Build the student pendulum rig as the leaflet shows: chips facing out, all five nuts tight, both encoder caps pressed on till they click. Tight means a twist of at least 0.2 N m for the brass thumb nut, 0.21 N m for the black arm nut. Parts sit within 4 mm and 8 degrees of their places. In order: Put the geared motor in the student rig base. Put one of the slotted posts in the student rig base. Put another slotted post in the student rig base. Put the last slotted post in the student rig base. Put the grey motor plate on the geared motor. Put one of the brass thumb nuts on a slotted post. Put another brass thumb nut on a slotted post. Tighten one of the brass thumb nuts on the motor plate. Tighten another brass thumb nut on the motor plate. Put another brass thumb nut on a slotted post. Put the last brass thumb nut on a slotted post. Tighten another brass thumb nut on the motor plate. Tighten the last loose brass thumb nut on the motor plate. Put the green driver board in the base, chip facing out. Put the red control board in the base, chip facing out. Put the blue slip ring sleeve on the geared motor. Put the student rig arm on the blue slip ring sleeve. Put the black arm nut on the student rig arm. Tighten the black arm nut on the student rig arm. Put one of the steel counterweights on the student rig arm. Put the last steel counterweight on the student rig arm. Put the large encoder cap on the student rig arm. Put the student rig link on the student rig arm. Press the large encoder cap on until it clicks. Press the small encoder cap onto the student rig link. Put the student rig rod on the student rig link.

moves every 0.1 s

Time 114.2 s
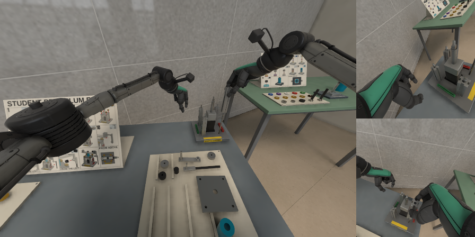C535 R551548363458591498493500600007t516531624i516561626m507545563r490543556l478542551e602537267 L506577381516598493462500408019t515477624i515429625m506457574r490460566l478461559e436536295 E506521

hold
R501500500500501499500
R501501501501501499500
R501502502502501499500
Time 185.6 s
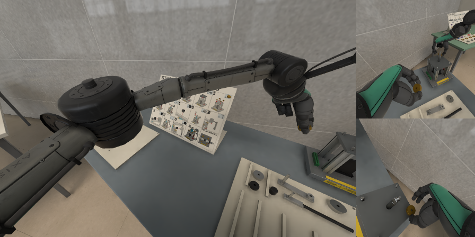C535 R662571317500600500511500599038t510518625i524571626m506571625r490540566l479539559e627537218 L587555313538587468436500423016t515470624i524439626m506437625r490457556l478458551e470525290 E506521

R484500476t506505500
R516500475t502502500
R539500486
R535501506m499494498
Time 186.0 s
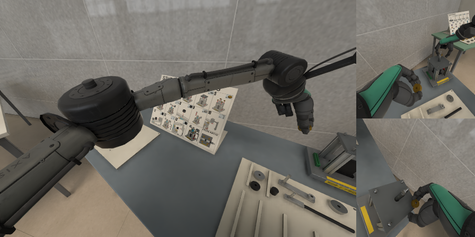C535 R665571311500600501510499599038t515522625i525576626m507575627r490540566l479539559e628536212 L587555313539587468436500423017t516470624i524439626m507437625r490457556l478458551e470525290 E506521

R514501522m499494498
R484499524m500499500
R466499513
R468499491
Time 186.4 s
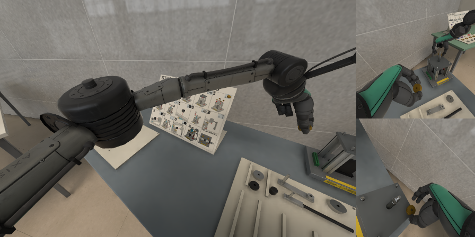C535 R662571318500600500511500599038t511518625i524571626m506571625r490540566l479539559e627537218 L587555313538587468436500423017t516470624i524439626m507437625r490457556l478458551e470525290 E506521

R484499476
R517500475
R539500486
R535501506m499494498
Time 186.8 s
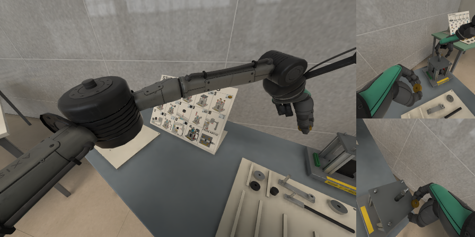C535 R665571311500600501510499599038t515522625i525576626m507575627r490540566l479539559e628536212 L587555313539587468436500423017t516470624i524439626m507437625r490457556l478458551e470525290 E506521

R514501521m499495498e499503530
R486500516m500499500
R471498501
R477500494
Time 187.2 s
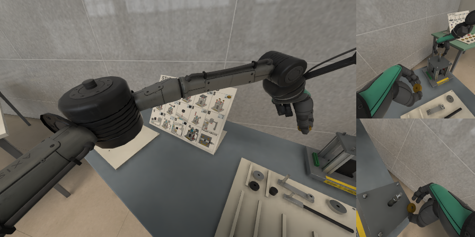C535 R663572315500600500511500599033t515522625i524571626m506571625r490540566l479539559e628536216 L587555313538587468436500423017t516470624i524439626m507437625r490457556l478458551e470525290 E506521

R491499497
hold
hold
hold
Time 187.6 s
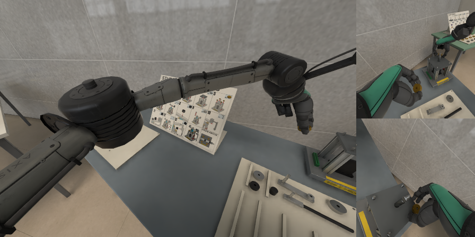C535 R660572315500600500511500599033t515522625i524571626m506571626r490540566l479539559e628536214 L587555313538587468436500423017t516470624i524439626m507437625r490457556l478458551e470525290 E506521

R493499493
R492500486
R514500485
R537500491
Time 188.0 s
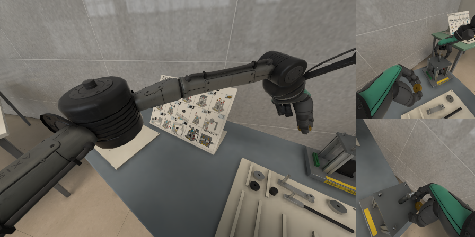C535 R661571311500600501510499599036t515522625i524571626m508577627r490540566l479539559e628535211 L587555313539587468436500423017t516470624i524439626m507437625r490457556l478458551e470525290 E506521

R534501507m499494498
R514501522m499495498
R484499525m500499500
R465499513
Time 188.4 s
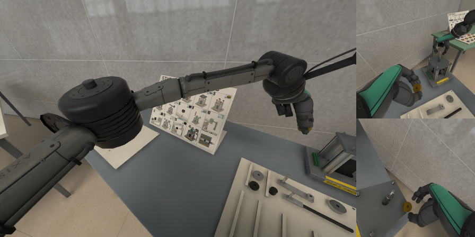C535 R666572317500600500511500599034t514522625i524571626m506570625r490540566l479539559e627537220 L587555313538587468436500423017t516470624i524439626m507437625r490457556l478458551e470525290 E506521

R468499491500500499500
R483499476t507506500
R516500475
R538500487t500501500
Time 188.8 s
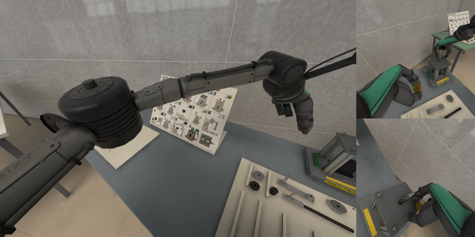C535 R661571312501600501510499599036t516523625i524571626m507576627r490540566l479539559e628535211 L587555313539587468436500423017t516470624i524439626m507437625r490457556l478458551e470525291 E506521

R534501507m499494498
R515501522m499495498
R483500524m500499500
R465499513
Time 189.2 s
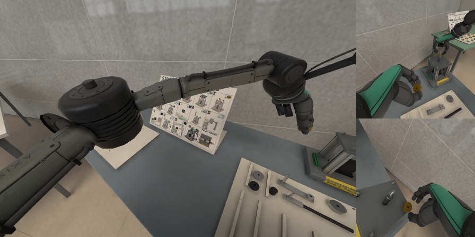C535 R666572317500600500511500599034t513522625i524571626m506570625r490540566l479539559e627537220 L587555313538587468436500423017t516470624i524439626m507437625r490457556l478458551e470525290 E506521

R468498491
R483499477t509506500m500501500
R516499475t503503500
R538500486t500501500
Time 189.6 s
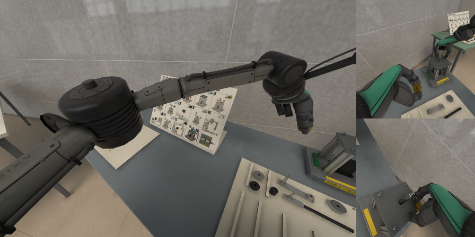C535 R660571312501600500510499599035t516523625i524571626m508576626r490540566l479539559e628535211 L587555313539587468436500423017t516470624i524439626m507437625r490457556l478458551e470525291 E506521

R535501506t499500500m498495499
R515501522m499495499e499503532
R484500525
R466497513
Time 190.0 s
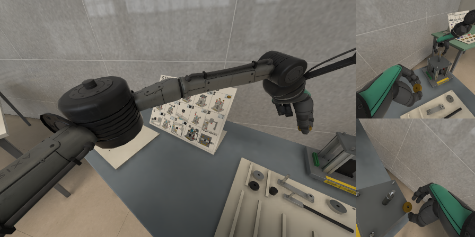C535 R666572317500600500511500599034t513522625i524571626m506571625r490540566l479539559e627536220 L587555313538587468436500423017t516470624i524439626m507437625r490457556l478458551e470525290 E506521

R468499491
R482499476t509506500
R516500475
R539500487t501501500m500501500
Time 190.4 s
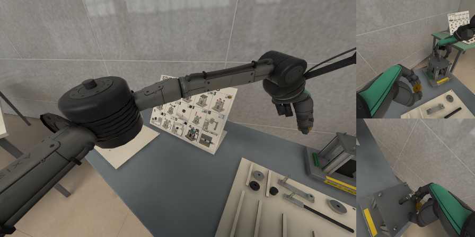C535 R660571312501600501510499599035t516523625i524571626m507576626r490540566l479539559e628535211 L587555313539587468436500423017t516470624i524439626m507437625r490457556l478458551e470525291 E506521

R536501506t499500500m499495499 Lt503485495
R515501521m500495499
R486500516m500499500
R471499501
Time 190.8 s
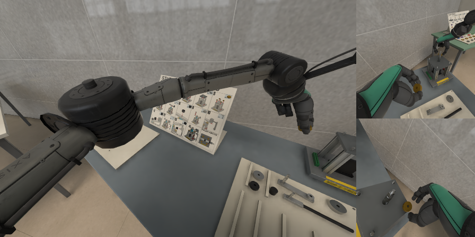C535 R666572316500600500510500599033t515523625i524571626m506571625r490540566l479539559e627537219 L587555313538587468436500423017t517470624i524439626m507437625r490457556l478458551e470525290 E506521

R482498492
R500498495501496500500
R508500498500479501500
R505501500500461501500
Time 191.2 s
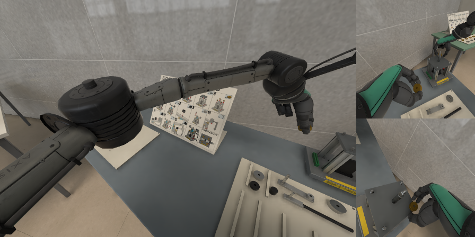C535 R664572314501600500498500600033t515522625i524571626m506571625r490540566l479539559e628537218 L587555313539587468436500423017t517470624i524439626m507437625r490457556l478458551e470525291 E506521

R501499501500459500500
R500498500501465500500
R500498500500470499500
R499499500500476499500t500506500i500494500m500495500 Lt500485496
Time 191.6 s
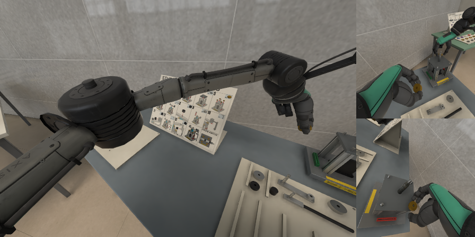C535 R664572314500600500448500585033t515523625i524571626m506571625r490540566l479539559e624537236 L587555313539587468436500423017t517470624i524439626m507437625r490457556l478458551e470525290 E506521

R499499500500486500500
Rt500506500i500494500m500494500
Rt500505500i500494500m500494500
R500499499499501499500t500505500i500498500m500495500
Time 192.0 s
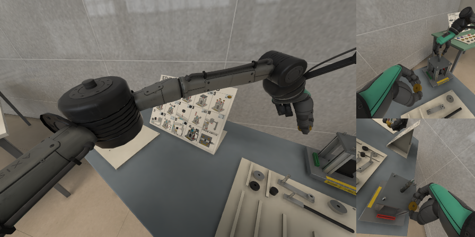C535 R664572314500600501438500578021t515529625i524565626m506564626r490540566l479539559e620535243 L587555313539587468436500423017t516470624i524439626m507437625r490457556l478458551e470525290 E506521

Rt501504499i499496499m500498499
R500500499500501500500t502513496i498492498m500494497r500500499l500500499
Rt502519493i498489496m500491495r500500497l501500497
hold
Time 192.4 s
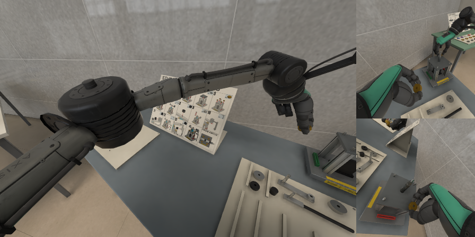C535 R664572314500600500438500579017t515531624i524564626m506563625r490540564l479539558e621535242 L587555313539587468436500423017t516470624i524439626m507437625r490457556l478458551e470525290 E506521

R500499500500503500500t502518494i498488496m499490496r500500497l501501497
R500499500500511500500m499491497r500500497l501500497e510503478
R500499499500519500500i498489497l500500498
R500500499500526500500t502521493i498487496m500492497r500500497l500500498
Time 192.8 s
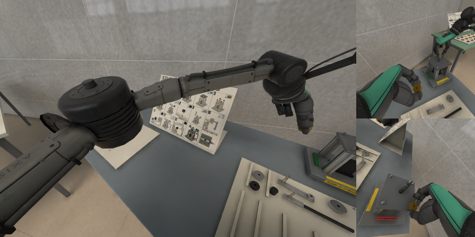C535 R664572314501600500450501587016t513531624i524563626m506562625r490540561l479539555e624536234 L587555313539587468436500423017t516470624i524439626m507437625r490457556l478458551e470525290 E506521

R500500500500530500500t504523492i498486496m500490496l500500498
R500500500500531500500t506525491i497486495m500489495r500501497l500501498
R501501500500532500500t508525491l500501498
R501501500500532500500t509523492i497488496m500490496
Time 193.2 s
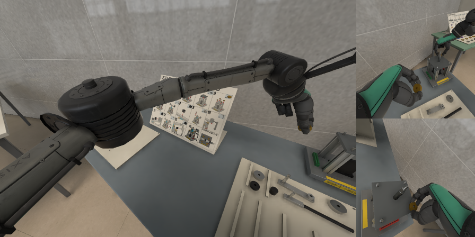C535 R664572314500600500492500600015t510531624i525562625m506562625r490541557l479540552e628537219 L587555313539587468436500423017t516470624i524439626m507437625r490457556l478458551e470525290 E506521

R501501499500531500500t509520494i497490497m500492497r499501499l500501499
R500500499500530499500t511522492i497489496m499491496
R500500500500529499500t511524491i497487495m499489495r500502499l500501499
R500501500500529500500t512525491i497486495m499488495
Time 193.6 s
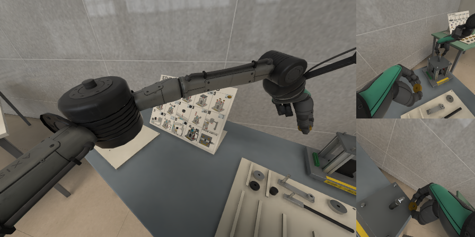C535 R664572314501600500535500594014t510532623i524562625m506561624r490542556l478541551e628536213 L587555313539587468436500423017t516470624i524439626m507437625r490457556l478458551e470525290 E506521

R499500500500529500500m500490496
R499500500500528500500t513524491i497484494
R499500501500527500500
R499500501500526500500t516524491i496484494r499501500
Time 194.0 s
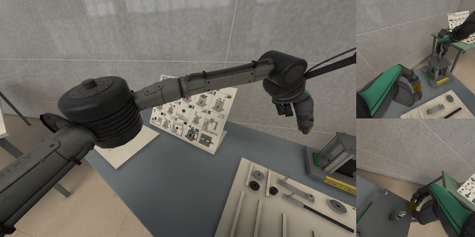C535 R664572314501600500569499573011t508534623i526562625m506558624r490543556l478542551e628536214 L587555313539587468436500423017t516470624i524439626m507437625r490457556l478458551e470525290 E506521

R499500501500520500500
R497500503500510500500t516523491i496484494m499496499
Ri497483494m500500501
hold
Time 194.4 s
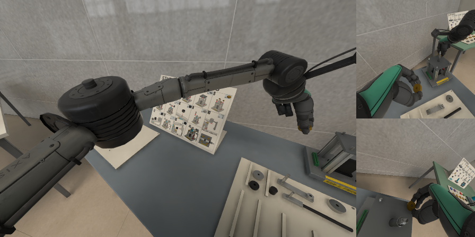C535 R664572314501600501581499559007t510535623i524562625m506553622r490543556l478542551e628537216 L587555313539587468436500423017t516470624i524439626m507437625r490457556l478458551e470525291 E506521

R497500504
Rt510513496i498490497 L494499503500499500500
Rt501501500i499499500m500500499 L483497507500498501500
Rt500499500i500501500m500501500 L471495512501497502500
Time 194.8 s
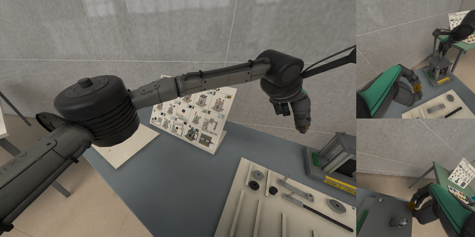C535 R664572314501600501581499559008t509534623i524563626m506553622r490543556l478542551e628537216 L584555314538587469438500422017t516470624i524439626m507437625r490457556l478458551e467525292 E506521

R496500504499500501500t501499500i500502500m500502500 L461494515501495504500e468491507
R496494503t502499500i500502500m500503501 L454493517501494504500e462489506
R496482503t502498500i500503500m500504501 L450492518501494505500e461490504
R494466504501498500500t504491501i500507500m500513502r500499502l500499501 L449491518501495505500e462492502
